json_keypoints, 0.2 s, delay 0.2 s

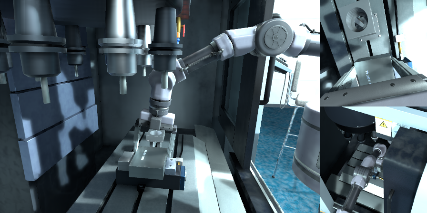R 538 -442 87, 10 -10 -99, -70 70 -14, 106. Camera 885 50 408, -59 -77 -25, -79 61 1
{"arm": {"points": [526.8, -430.4, 206.3, 582.8, -485.9, 96.0, 494.1, -398.0, 78.8]}}

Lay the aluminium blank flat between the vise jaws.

{"arm": {"points": [525.1, -428.8, 219.6, 583.4, -486.7, 110.6, 492.3, -396.1, 91.2]}}
